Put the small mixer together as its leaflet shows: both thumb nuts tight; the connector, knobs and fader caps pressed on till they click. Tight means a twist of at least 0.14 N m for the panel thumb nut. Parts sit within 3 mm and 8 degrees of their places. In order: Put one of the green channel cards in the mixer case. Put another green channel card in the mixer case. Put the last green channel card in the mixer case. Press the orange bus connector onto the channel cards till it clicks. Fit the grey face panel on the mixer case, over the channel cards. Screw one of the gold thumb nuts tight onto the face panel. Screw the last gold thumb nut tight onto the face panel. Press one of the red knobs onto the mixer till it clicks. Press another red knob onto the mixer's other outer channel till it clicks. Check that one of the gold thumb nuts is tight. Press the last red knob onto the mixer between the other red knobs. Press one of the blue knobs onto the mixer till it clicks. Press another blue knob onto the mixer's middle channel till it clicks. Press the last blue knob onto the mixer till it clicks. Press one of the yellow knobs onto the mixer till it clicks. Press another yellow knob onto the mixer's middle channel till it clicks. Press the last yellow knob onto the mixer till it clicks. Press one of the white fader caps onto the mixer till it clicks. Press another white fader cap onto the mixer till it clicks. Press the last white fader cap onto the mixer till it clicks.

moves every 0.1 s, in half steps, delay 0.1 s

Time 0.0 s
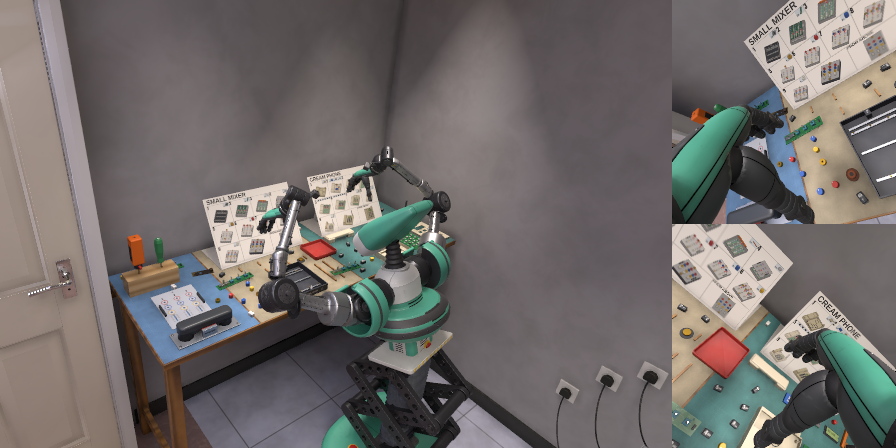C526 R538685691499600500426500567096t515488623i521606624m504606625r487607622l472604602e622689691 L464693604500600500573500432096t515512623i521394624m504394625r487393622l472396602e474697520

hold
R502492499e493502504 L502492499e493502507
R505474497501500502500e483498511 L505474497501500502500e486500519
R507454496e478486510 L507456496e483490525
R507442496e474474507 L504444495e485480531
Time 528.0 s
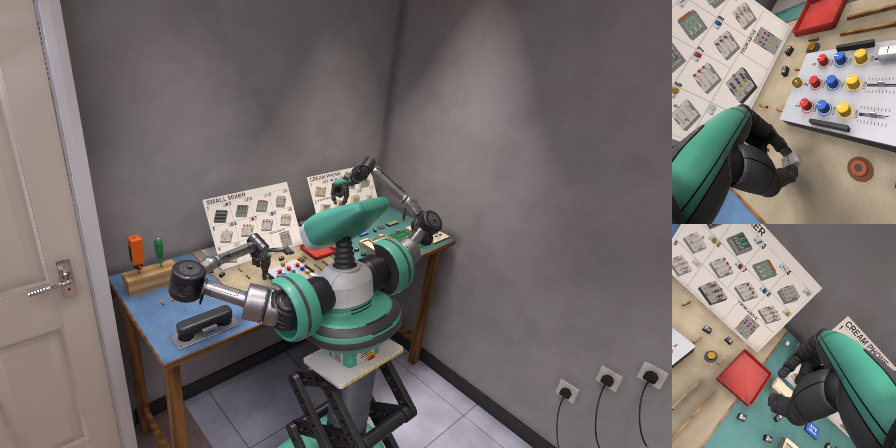C526 R518692680500600500423500563011t515529625i515565626m506543574r490540566l478539559e604693646 L454745617499600500491500400002t515465624i516441626m506455563r490457556l478458551e408689519

L614496510501592497500
L599496510501580497500
L575496509501558497500
L549498506501538497500
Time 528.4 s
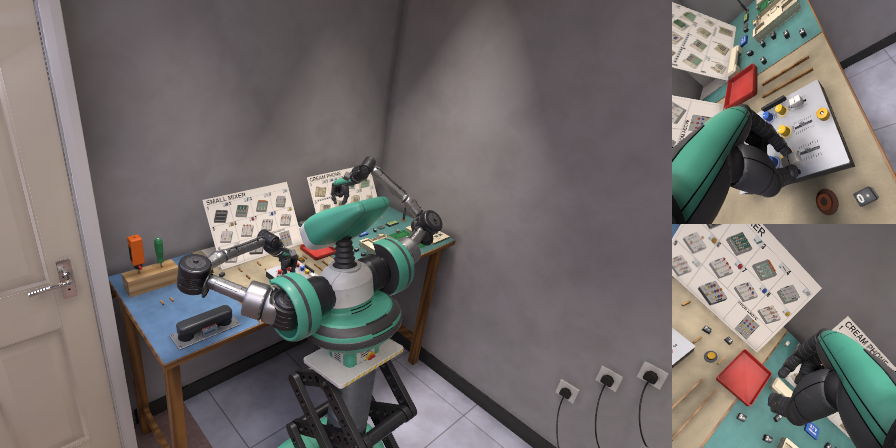C526 R518693680500600500423500563011t515529625i515565626m506543574r490540566l478539559e604693646 L476744618499600500437499423002t515465624i516441626m506455563r490457556l478458551e410691531

L525498503501520497500e507502522
L510500501500510500500
L501498502500502500500
hold
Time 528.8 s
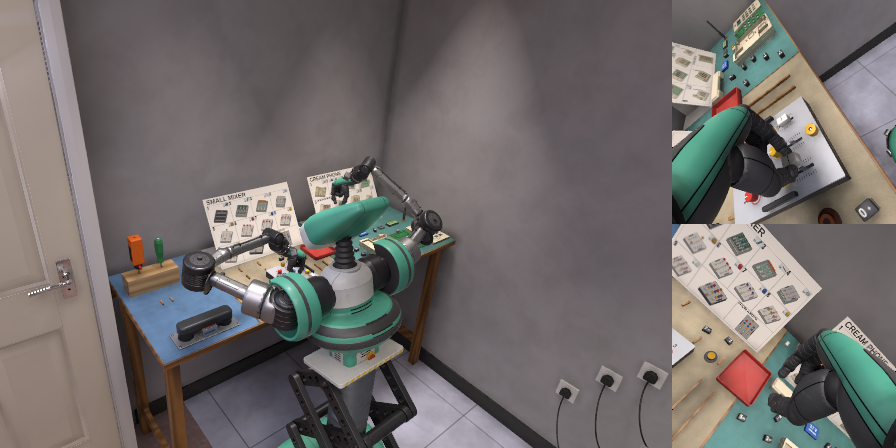C526 R518692680500600500423500563011t515529625i515565626m506543574r490540566l478539559e604692646 L481744619499600500427500432002t515465624i516441626m506455563r490457556l478458551e411692536

hold
L494510499504496495500
L490520499508494490500t502491498
L492526498
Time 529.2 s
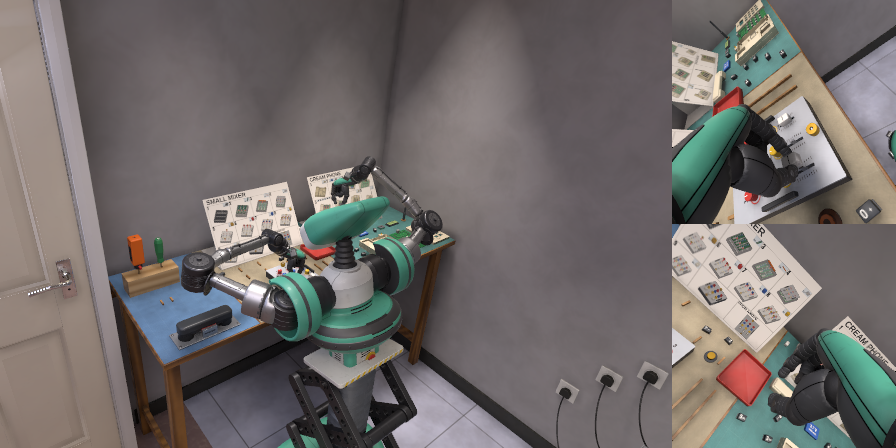C526 R518693680500600500423500563011t515529625i515565626m506543574r490540566l478539559e604692646 L480745619502600502428502431002t515465624i516441626m506455563r490457556l478458551e411693536

L496522498502498496500
L500514500
L499508503
L500504504
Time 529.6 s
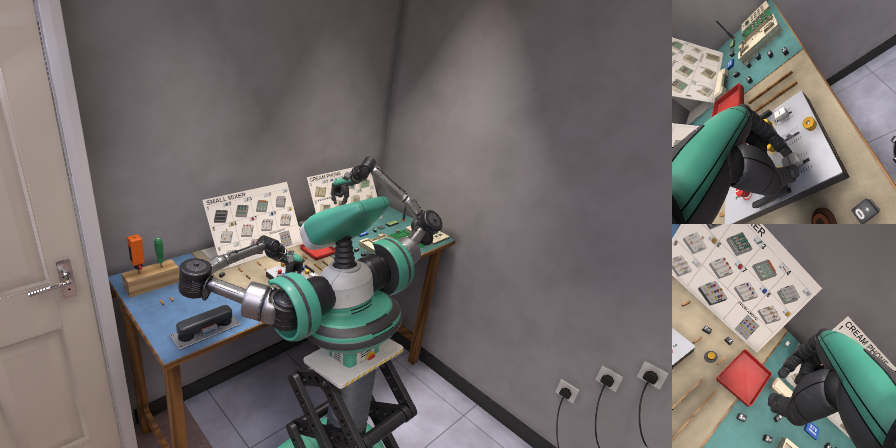C526 R518693680500600500423500563011t515529625i515565626m506543574r490540566l478539559e604693646 L480749619505600503429506430003t516466625i516442626m506455563r490457556l478458551e410696533

L499504503
L501504502
L500506500
L502506499
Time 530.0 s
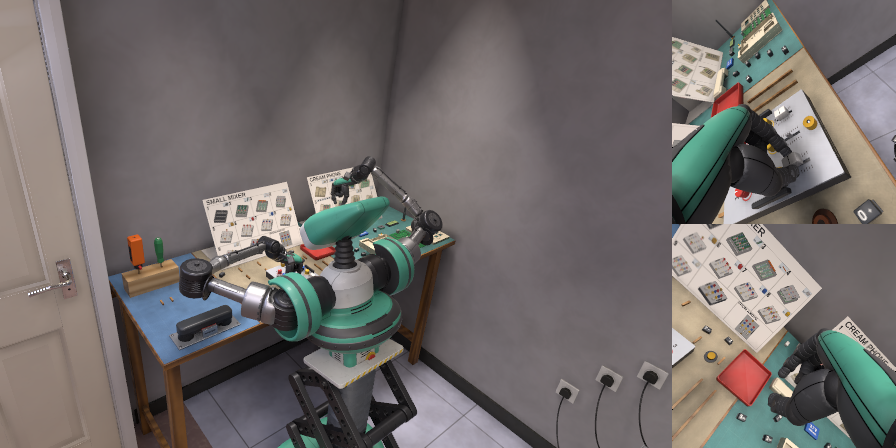C526 R518692680500600500423500563011t515529625i515565626m506543574r490540566l478539559e604692646 L480750620505600503429506430003t516466625i516442626m506455562r490457556l478458551e410697534

L499506498
L500506500
L500506500
L502504499
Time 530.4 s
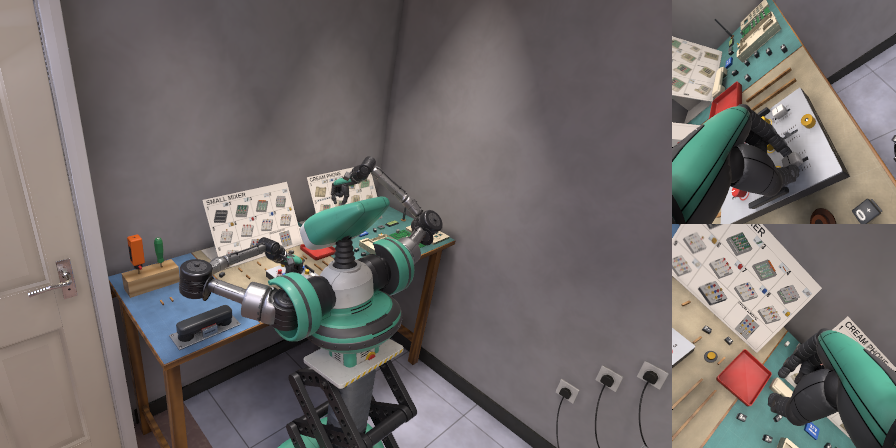C526 R518692680500600500423500563011t515529625i515565626m506543574r490540566l478539559e604692646 L480751619505600504429506430003t516466625i516442626m506455562r490457556l478458551e410697534

hold
hold
hold
L500502500t502485495i502514494m500501501r500500501
L500504500t502481493i503519492
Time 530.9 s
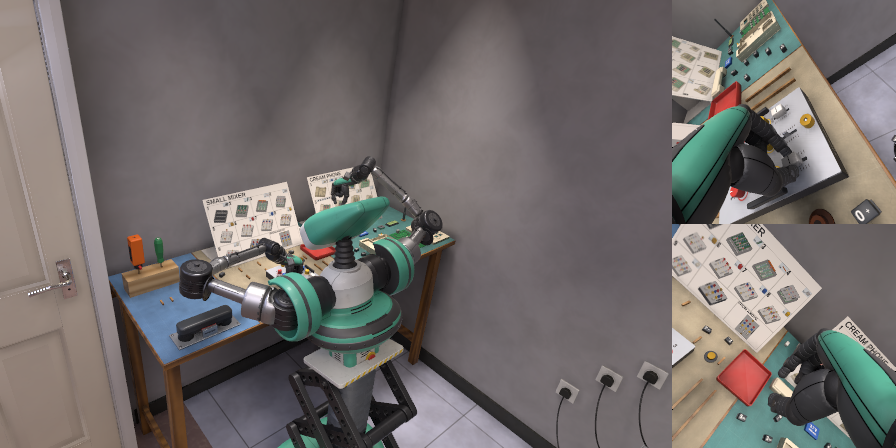C526 R518692680500600500423500563011t515529625i515565626m506543574r490540566l478539559e604692646 L480751619505600504429506430003t516466625i516442626m506455562r490457556l478458551e410697534

L500508500t502480493
L499510498r500500499
L499514498t502481493m500499499
L499516498
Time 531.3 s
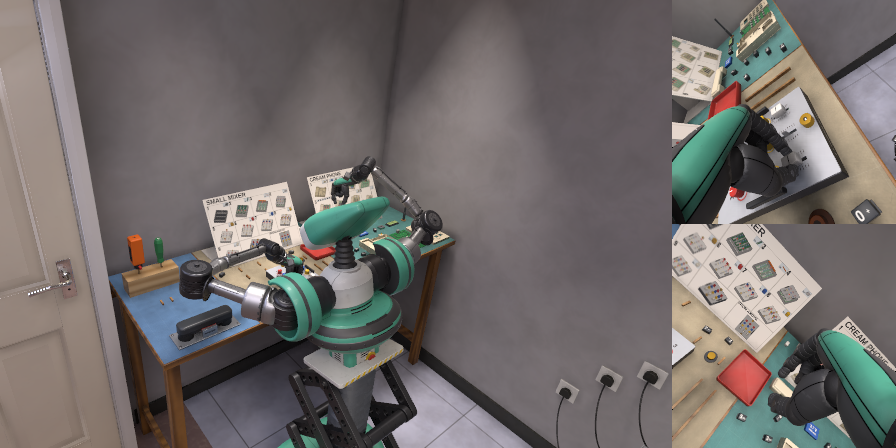C526 R518692680500600500423500563011t515529625i515565626m506543574r490540566l478539559e604692646 L480752619505600504429506430001t516465624i517442626m506456563r490457556l478458551e410698534

hold
hold
L500510500t502485495i501516494
L500506500t503488496i501514495
L500504500t503490497i501512496
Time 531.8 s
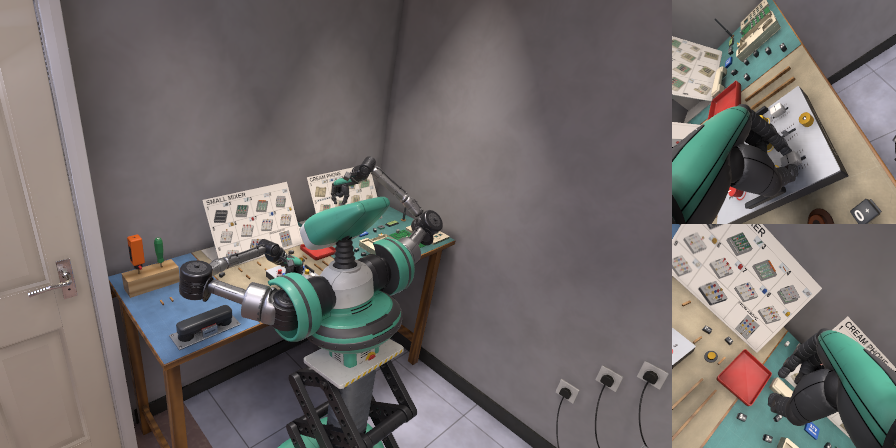C526 R518692680500600500423500563011t515529625i515565626m506543574r490540566l478539559e604693646 L480752619505600504429506430001t515465624i517442625m506455563r490457556l478458551e410698534

L500500500t503490497i502510497
L499498498t502491498i501509498
L499496498t502492498i501508497
L500492500m500501501r500500501
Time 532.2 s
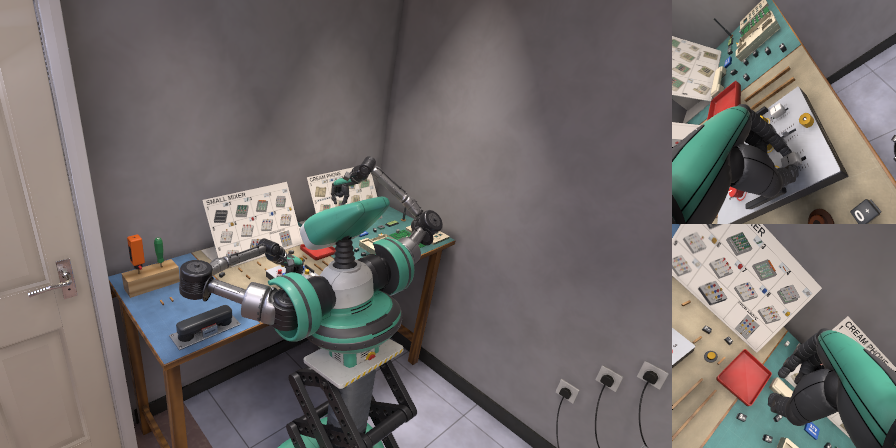C526 R518693680500600500423500563011t515529625i515565626m506543574r490540566l478539559e604693646 L480752619505600503429506430002t515466624i516441626m506455562r490457556l478458551e410698534

L500490500t502493498i501508497l501500501
Lm500501502r500501501l501501501
Lr500501501
Ll500501501
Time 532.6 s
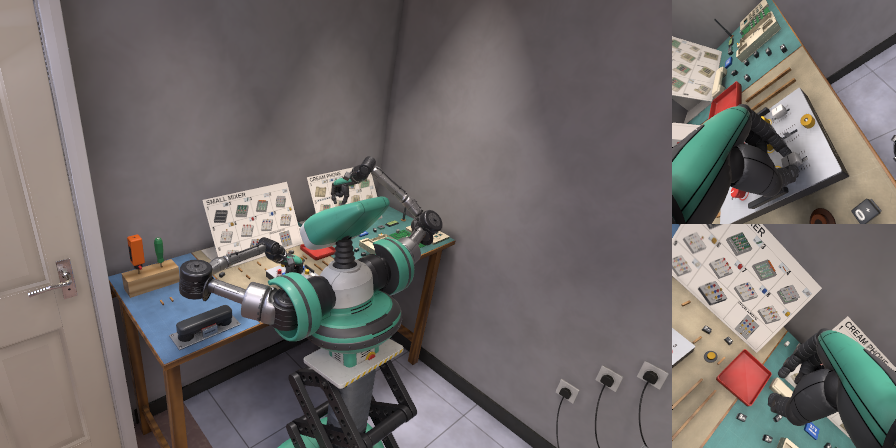C526 R518693680500600500423500563011t515529625i515565626m506543574r490540566l478539559e604693646 L480751619504600503429506430002t515466625i516441626m507456564r490458557l479459552e410698534

Li501507498m500500501r500500501
hold
R496498500500502500500 Lt501497499i501504499
R487496506500506500500 Lt500501500i500501500m500500499r500500499
R473492513500512500500 Li500499500
R454486520500518500500 L500496500t500501500i499499500
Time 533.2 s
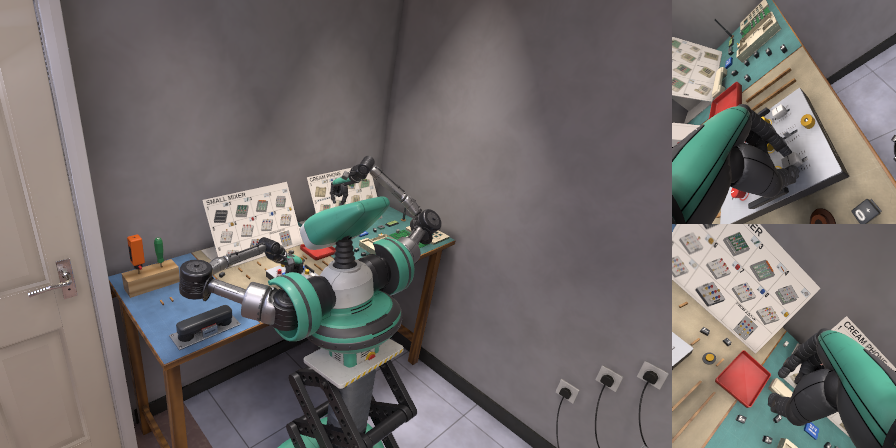C526 R516692681500600500424500565011t515529625i515565626m506543574r490540566l478539559e603692646 L480751619505600503429506430004t515467625i516440626m507456565r490458558l478459552e410698534

R431480530500526500500 L500492500t500502500i499498500
R412476540498534501500 L500484500t500503500i499497500
R399474546498540501500 L492468498500496500500t500508500i499492500m500500502r500501502l500500502e500480493
R394470550500544500500e380448518 L479448497500490500500t500508500i500491500m500503504r500501504l501501504e497472481
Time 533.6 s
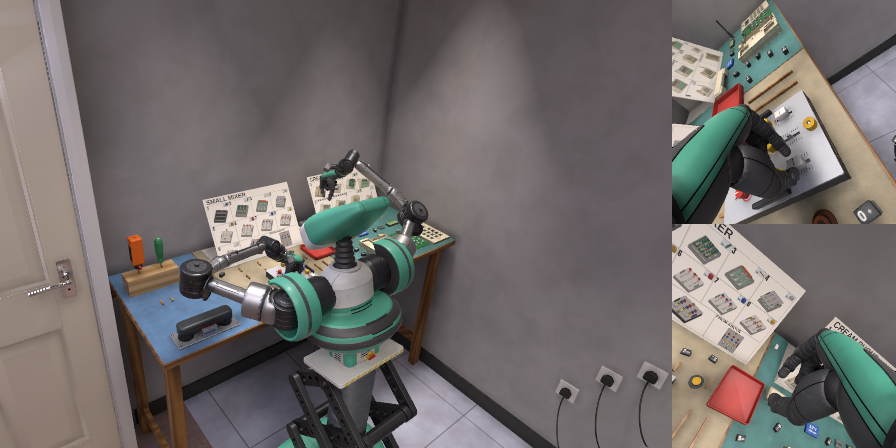C526 R502688688500600499439501579011t515529625i515565626m506543574r490540566l478539559e590686652 L480748619505600504429506430008t515470625i515438626m507456564r490458558l478460553e410697534

R392470551500544500500e373444503 L450444497500476500500m500501507l501501503e494470458
R393468548503544501500 L413454494498458501500m500499505l500500502
R404474543503540501500 L385472491497444502500m500499503r500500502l500500502
R419478536503534501500 L374484489497438502500m500500502
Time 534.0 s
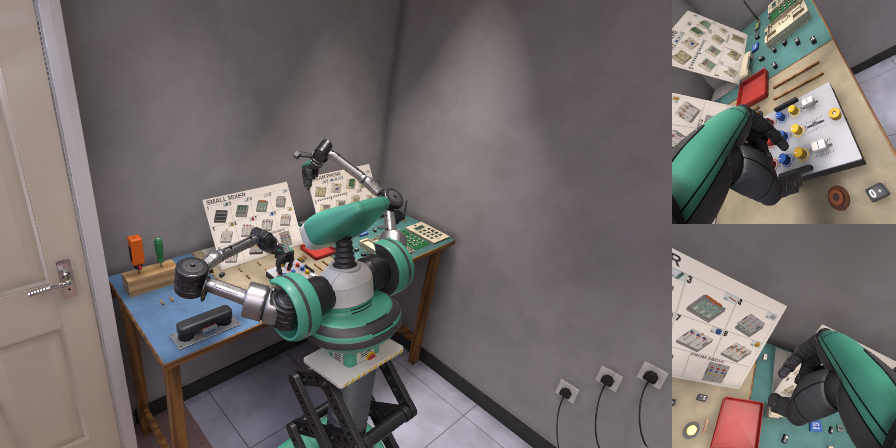C526 R481682698500600499465501594011t515529625i515565626m506543574r490540566l478539559e565676653 L467739619503600504446505416019t515477625i515429626m507457571r490459561l478460556e409691526

R440484529501526502500 L372490490498436501500m499500502r500500502l500500502
R461488521503516501500 L371490493497434502500m499500502r500500502e499492443
R482492512503508501500 L371490493497434502500m500499502r500500502l501500501e502490456
R494496506 L371488493497436502500l501500501e503492467
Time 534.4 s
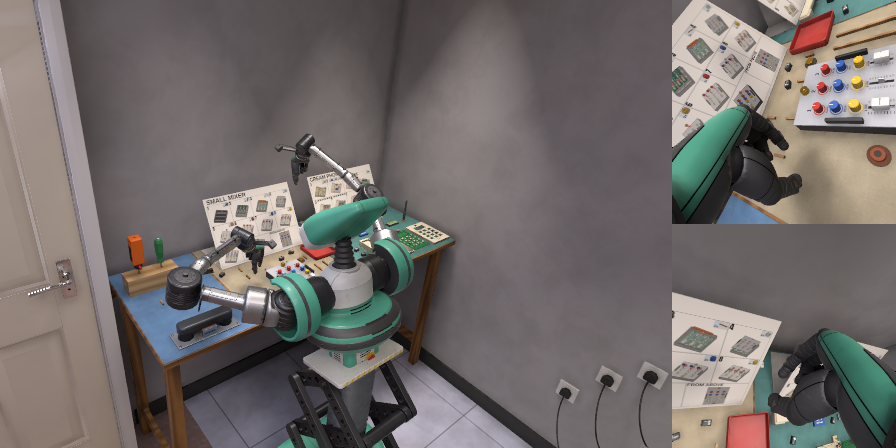C526 R470679703500600500480501598011t515529625i515565626m506543574r490540566l478539559e545671648 L441737617501600503488503401019t515477625i515429626m506457573r490459564l478460558e408691513

R499500503501502502500 L370492491497436502500r500501501e502498477
L371492493496436500500r500501501e501496487
L381492493497440499500e501496494
L400492493498450501500e501494502
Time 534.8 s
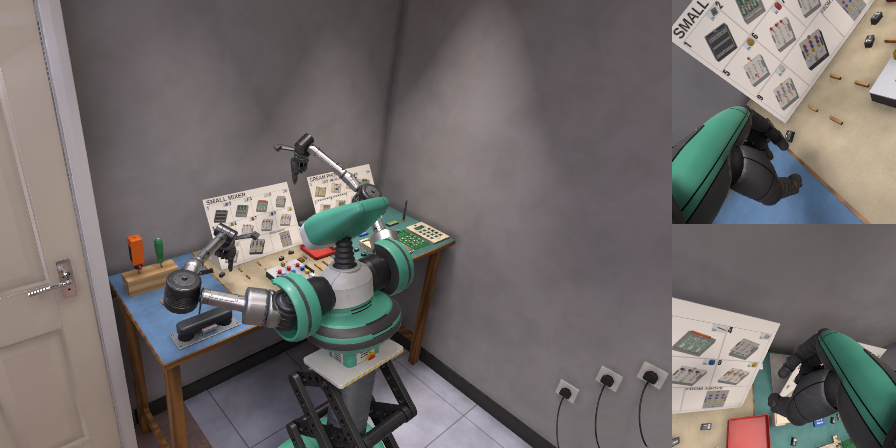C526 R469679703500600500482500598011t515529625i515565626m506543574r490540566l478539559e543671647 L415735616501600501531501405019t515477625i515429626m506456574r490460566l479460559e408690507

L425496494497462502500
R502498499 L451496498498476501500
L473498499498486501500
hold
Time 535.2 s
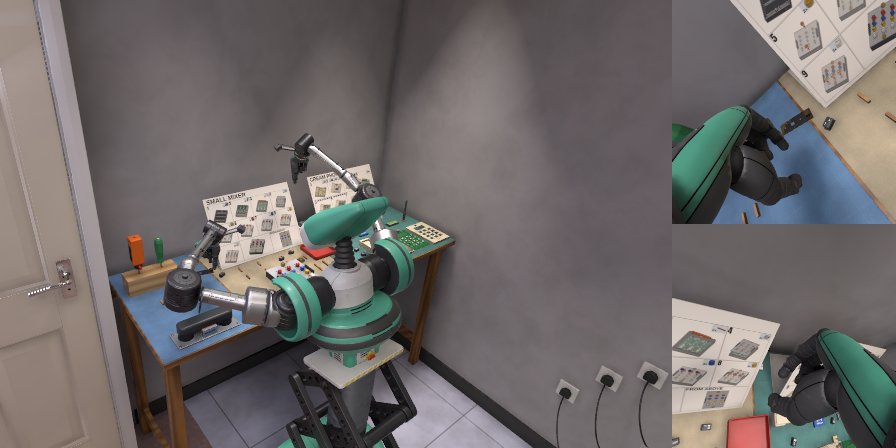C526 R469679703500600500482500598011t515529625i515565626m506543574r490540566l478539559e543671647 L401734615501600500553500415019t515477625i515429626m506456574r490460566l479460559e408689508

hold
hold
B500498500
B501493500
L501500502 B502485500
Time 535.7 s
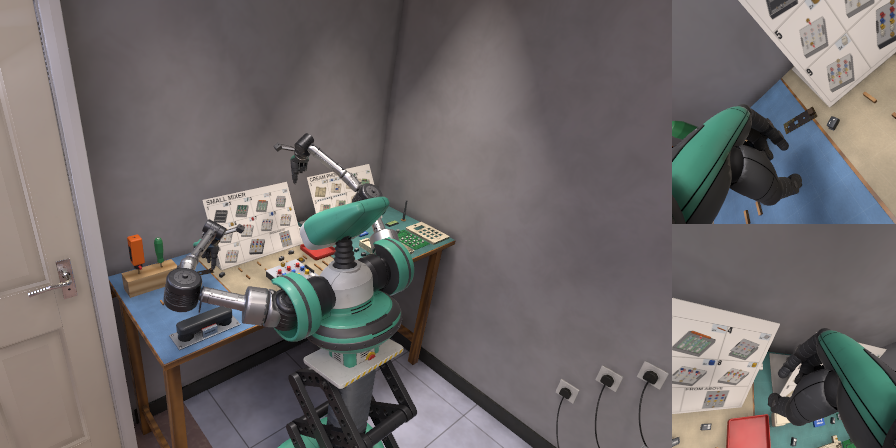C526 R469679703500600500482500598011t515529625i515565626m506543574r490540566l478539559e543671647 L401734615501600500554500416019t515477625i515429626m506456574r490460566l479460559e408689508

B502477500
B502469501
B503461501
B504454501
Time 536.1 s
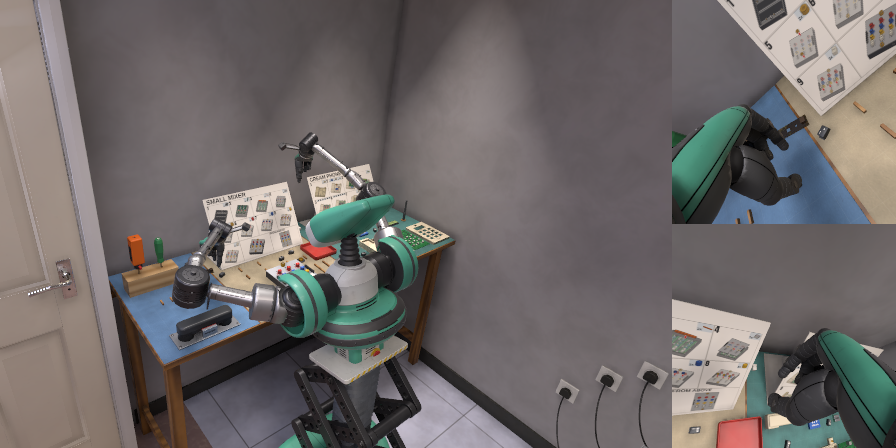C526 R475679709500600500482500598011t515529625i515565626m506543574r490540566l478539559e549671653 L406734621501600500554500416019t515477625i515429626m506456574r490460566l479460559e414689514

B505447500
B505442500
B505436501
B505432501
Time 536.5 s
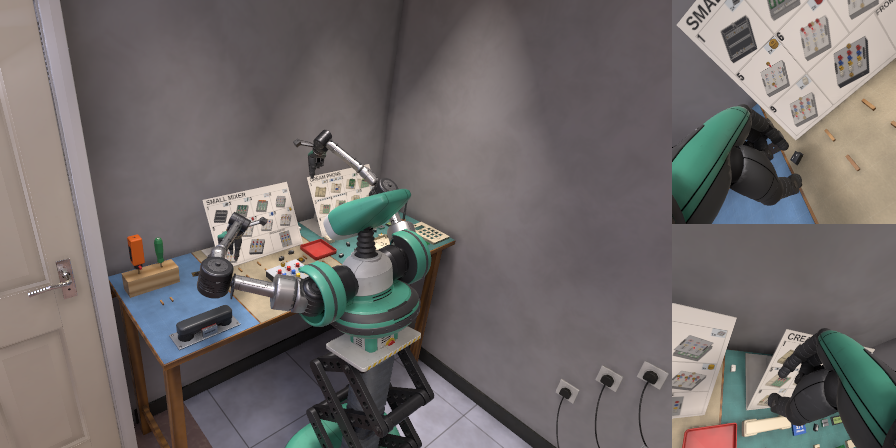C526 R489678724500600500481500598011t515529625i515565626m506543574r490540566l478539559e563671668 L421734635501600500554500416019t515477625i515429626m506456574r490460566l479460559e429689529

B506428501
B506426501
B507424501
B507423501
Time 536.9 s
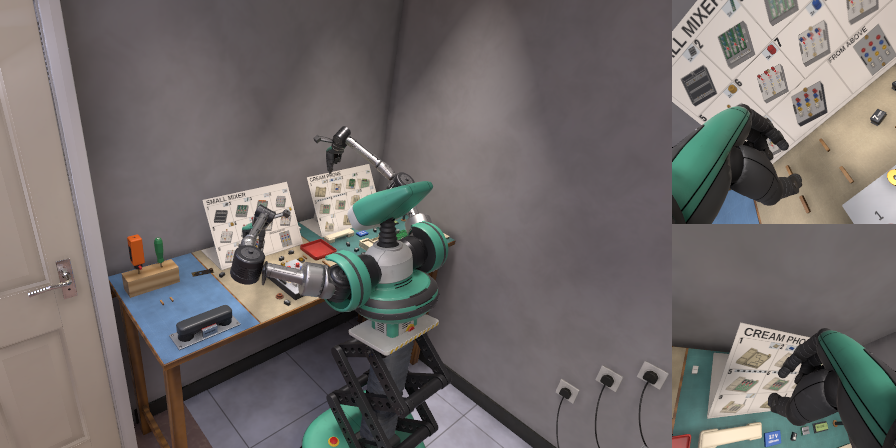C526 R509678744500600500481500598011t515529625i515565626m506543574r490540566l478539559e583671688 L441734655501600500555500416019t515477625i515429626m506456574r490460566l479460559e449689549

B506423501
B506424501
B506427501
B506430501
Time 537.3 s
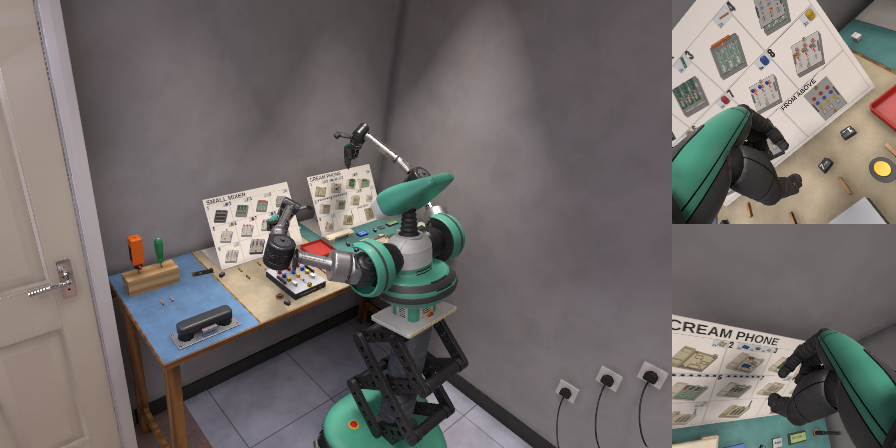C526 R530679766500600500481500598011t515529625i515565626m506543574r490540566l478539559e605671710 L462734677500600500555499416019t515477625i515429626m506456574r490460566l479460559e471689570

B505433501
B505438500
B505443500
B504450500
